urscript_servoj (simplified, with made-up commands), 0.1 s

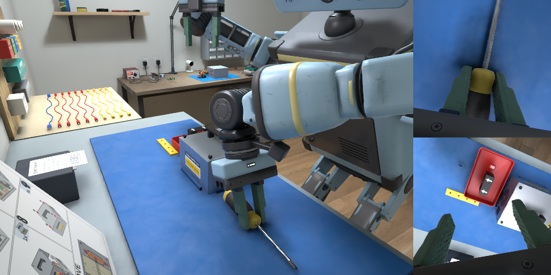R joints 152 42 -78 103 -57 116 -144, 412 -208 314, 0 -1 -100, -56 83 -1, 70. L joints 137 23 -113 99 -85 91 -21, 509 159 25, 2 34 -94, 100 -5 0, 26. Torso joints 351. Base. Camera 773 461 365, -44 -80 -40, -87 49 -1
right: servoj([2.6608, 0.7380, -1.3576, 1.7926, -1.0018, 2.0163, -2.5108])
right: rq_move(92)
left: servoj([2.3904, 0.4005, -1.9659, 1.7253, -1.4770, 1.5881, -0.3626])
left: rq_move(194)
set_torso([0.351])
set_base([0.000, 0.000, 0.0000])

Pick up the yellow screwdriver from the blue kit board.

right: servoj([2.6618, 0.7353, -1.3607, 1.7884, -1.0034, 2.0150, -2.4962])
left: servoj([2.3997, 0.4026, -1.9595, 1.7263, -1.4687, 1.5973, -0.3659])
left: rq_move(254)
